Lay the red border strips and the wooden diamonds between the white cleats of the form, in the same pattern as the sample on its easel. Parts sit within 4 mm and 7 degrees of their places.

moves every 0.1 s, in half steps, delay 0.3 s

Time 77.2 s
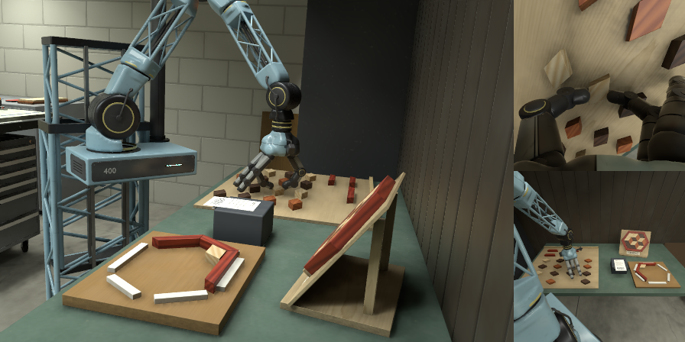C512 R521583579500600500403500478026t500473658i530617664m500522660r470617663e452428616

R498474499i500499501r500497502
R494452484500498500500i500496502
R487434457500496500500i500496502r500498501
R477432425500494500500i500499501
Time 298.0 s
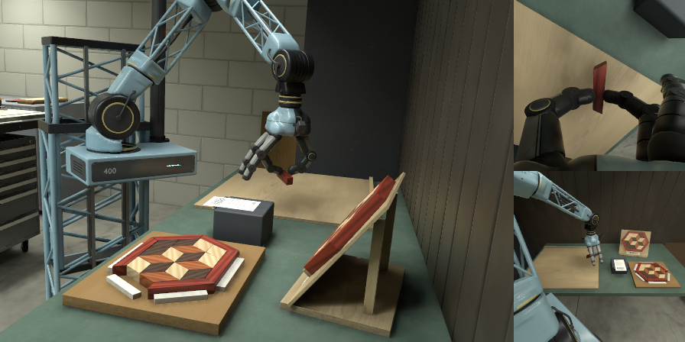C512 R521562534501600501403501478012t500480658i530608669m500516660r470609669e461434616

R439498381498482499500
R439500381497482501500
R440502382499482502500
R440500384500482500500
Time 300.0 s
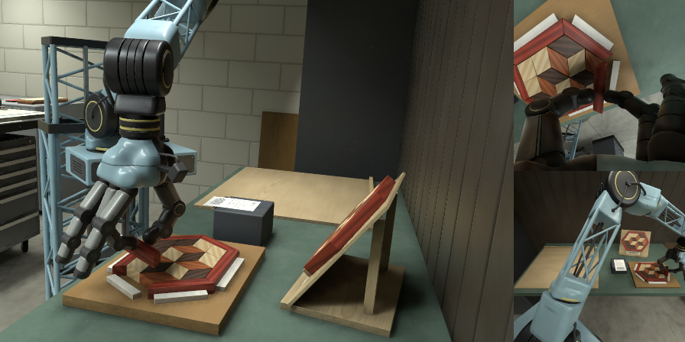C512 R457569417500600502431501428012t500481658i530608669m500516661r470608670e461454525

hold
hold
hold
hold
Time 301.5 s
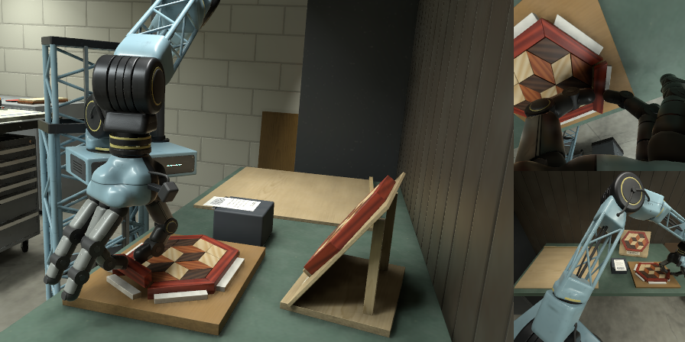C512 R455575414500600501431500428012t500481658i530608669m500516661r470608670e461458520

R503504504
R501504503
R499506502
R499508502
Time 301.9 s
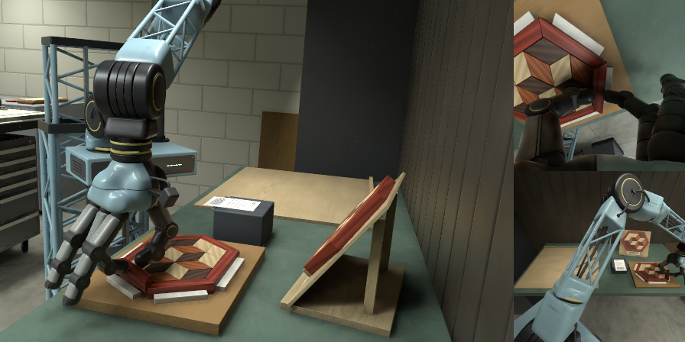C512 R455577414500600501431500428012t500481658i530608669m500516661r470608670e461459519

R500510500
R500508500
hold
hold
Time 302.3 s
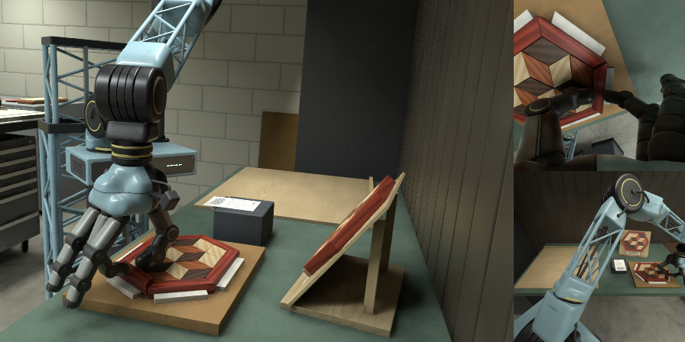C512 R456578415500600501431500428012t500481658i530608669m500516661r470608670e462459519

Rt500502499m500496498
Rt500501500m500498499
Rt500499500m500501500
hold
Rt500499500
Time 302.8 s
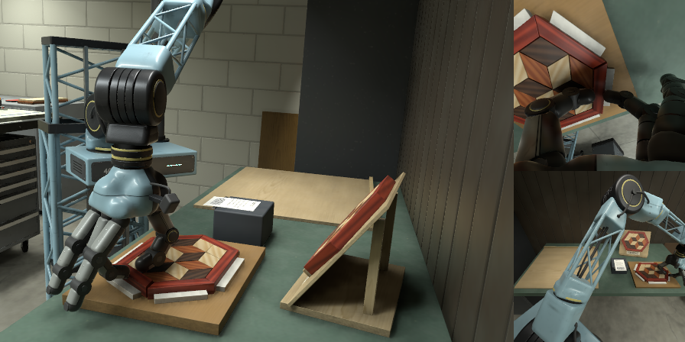C512 R456579414500600501431500428012t500481658i530608669m500516661r470608670e462460519

Rt500497500i500507495m500504500r500508495
Ri500511492r500512492
Rt500498500i500512491r500512491
Ri500509493r500508493
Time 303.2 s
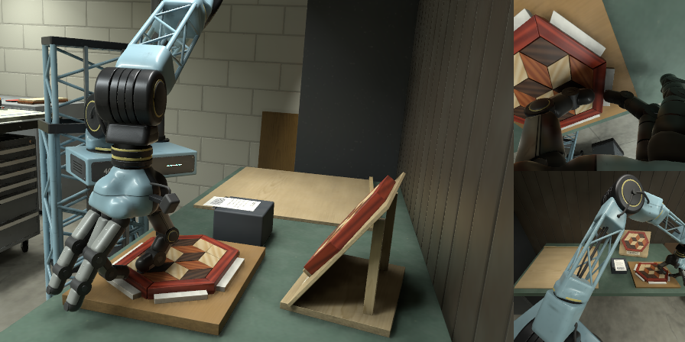C512 R456579415500600501431500428013t500480658i530608669m500517661r470608670e462460519

Ri500506495m500500499r500505496
hold
hold
R500484500i500501499r500504496
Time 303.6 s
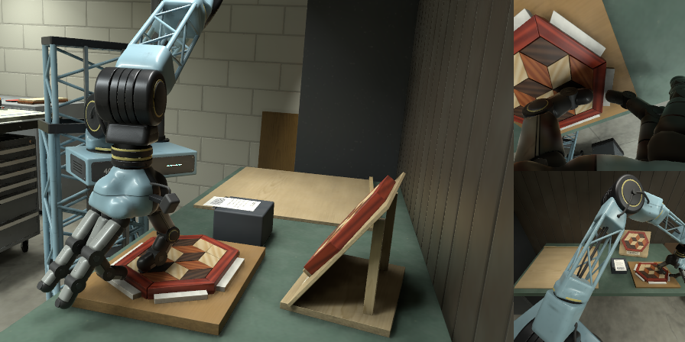C512 R456579415500600501431500428019t500478658i530621660m500520661r470619662e462460519

R500462500t500498500m500502500e500488513
R501432503t500495500m500506500r500504496
R503410504t500492500m500509500r500503497
R505390504t500490500m500510500
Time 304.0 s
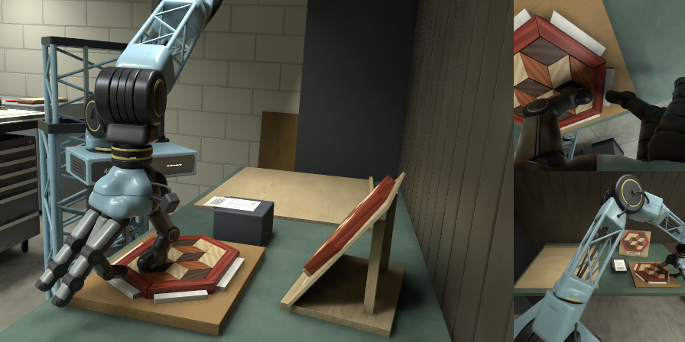C512 R456578414500600501431500428019t500478658i530624657m500520660r470622660e462459519

R510380507t500489502m500511502
R520378514t500488507m500511507r500503497e487464538
R530386521t500489511m500511512e494468541
R550416534500500500500t500489514m500506512r500503497
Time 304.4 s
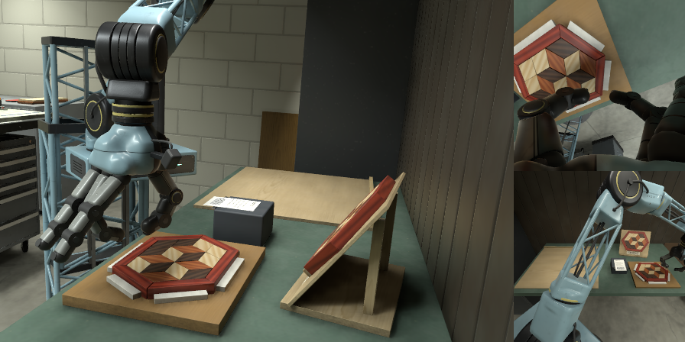C512 R456560415500600500431500428034t500471658i530624657m500528660r470621661e459452525

R566450544m500506509r500503497
R567480545
R557494538r500506494
R540500528t500501500
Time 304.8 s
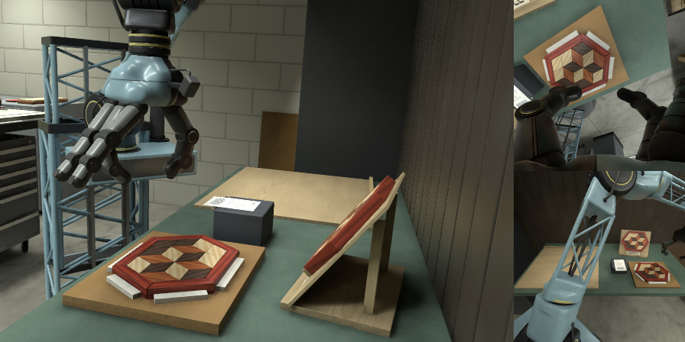C512 R463537419500600499431500428062t500457669i530624657m500542672r470619662e457444534

R526500519
R515500509t500500499
Rr500506495
hold
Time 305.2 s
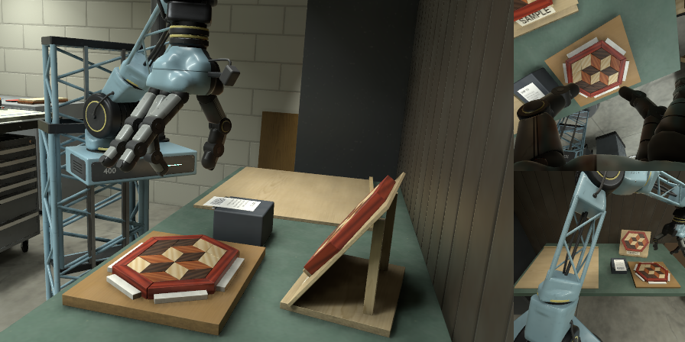C512 R475534427500600499431500428070t500452675i530624657m500546676r470619662e460442541

hold
hold
hold
hold
